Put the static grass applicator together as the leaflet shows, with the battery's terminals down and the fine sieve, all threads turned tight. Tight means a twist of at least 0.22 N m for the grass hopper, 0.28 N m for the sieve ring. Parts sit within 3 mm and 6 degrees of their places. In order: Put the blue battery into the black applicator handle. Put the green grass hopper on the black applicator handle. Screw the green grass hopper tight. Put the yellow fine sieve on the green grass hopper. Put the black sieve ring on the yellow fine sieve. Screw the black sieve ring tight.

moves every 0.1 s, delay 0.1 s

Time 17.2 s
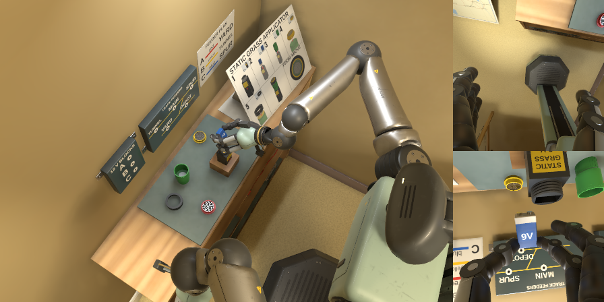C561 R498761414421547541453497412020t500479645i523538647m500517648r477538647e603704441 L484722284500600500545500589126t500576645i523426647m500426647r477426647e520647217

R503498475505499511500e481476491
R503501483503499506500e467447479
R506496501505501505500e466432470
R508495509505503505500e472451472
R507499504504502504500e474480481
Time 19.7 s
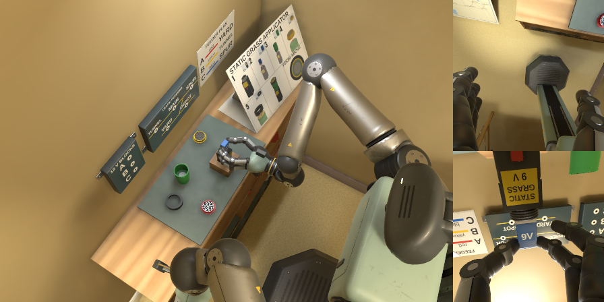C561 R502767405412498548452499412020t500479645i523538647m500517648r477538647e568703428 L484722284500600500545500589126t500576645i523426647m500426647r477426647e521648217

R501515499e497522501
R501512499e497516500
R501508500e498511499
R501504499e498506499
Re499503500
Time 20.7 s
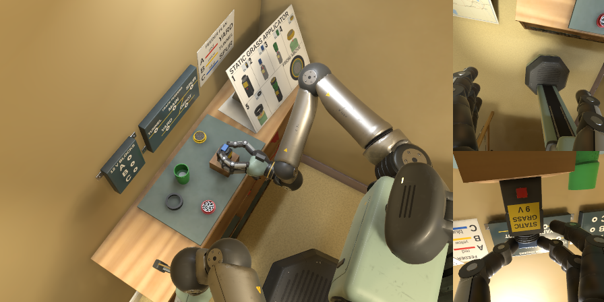C561 R501773405412498548452499412031t500474645i523531647m500523647r477531647e568712428 L484722284500600500545500589126t500576645i523426647m500426647r477426647e520647217

Rt500485499i500505500m500516499r500505500
Rt500488500i500510500m500512501r500509500
Rt500493500m500506501r500508500
hold
hold
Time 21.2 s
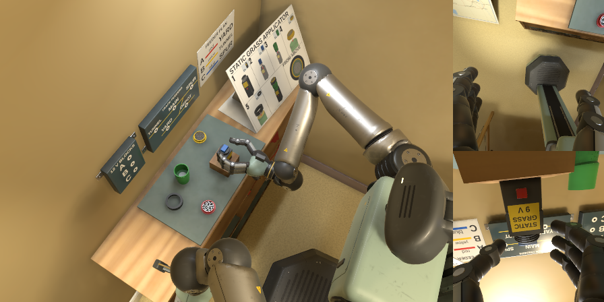C561 R502773405412498548452499412063t500459645i523539647m500540647r477539647e568713429 L484722284500600500545500589126t500576645i523426647m500426647r477426647e520647217

hold
Re501503501
Re502505502
R501498500
R501497500500499499500
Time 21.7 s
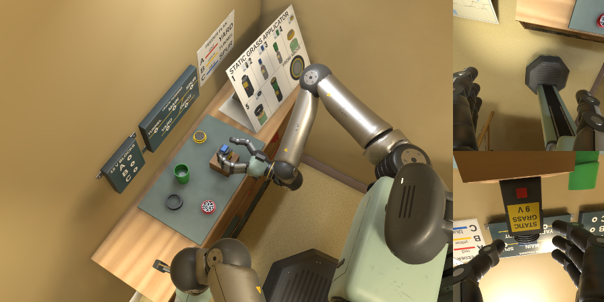C561 R501773405412498548452499412064t500458645i523540647m500540647r477540647e569714429 L484722284500600500545500589126t500576645i523426647m500426647r477426647e521647217

R498492499498499495500
R494487499496500491500
R485486500493500486500
R478489500491500481500e502455494
R473490499490501478500e498439483
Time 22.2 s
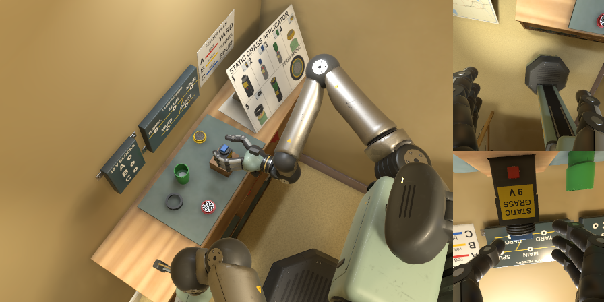C561 R495769405414520546453500412064t500458645i523540647m500540647r477540647e572700430 L484722284500600500545500589126t500576645i523426647m500426647r477426647e520648217

R469494497489500475500e503446485
R465497494488499472500e507473494
R462501491486499470500e498501499
R461504491484499467500e482507491
R465508490484499467500e470502479
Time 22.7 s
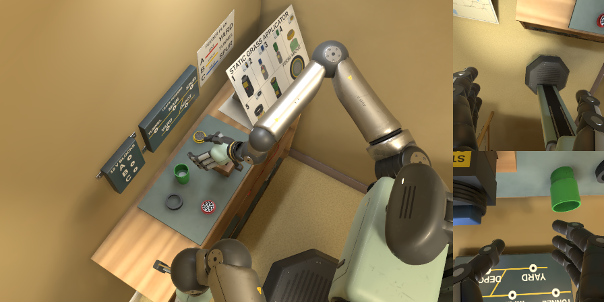C561 R475769403438570535454503411064t500458645i523540647m500540647r477540647e569688424 L484722284500600500545500589126t500576645i523426647m500426647r477426647e520647217

R470510487484499469500e461498466
R476510486485499472500e459493457
R483508488488499477500e462493454
R489507491491499481500e466503457
R491509493491500481500e465516454
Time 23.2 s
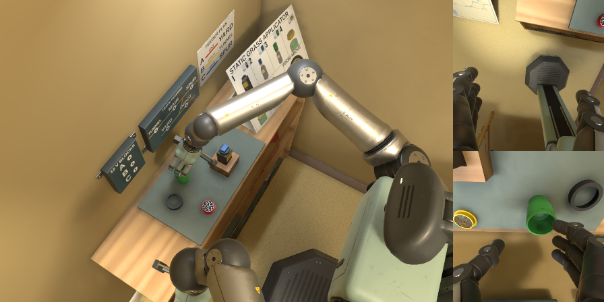C561 R464774396476596513457502410064t500458645i523540647m500540647r477540647e553685407 L484722283500600500545500589126t500576645i523426647m500426647r477426647e520647217

R493509495491500483500e465522451
R496508496493500486500
R498504497496500492500
hold
R503498501
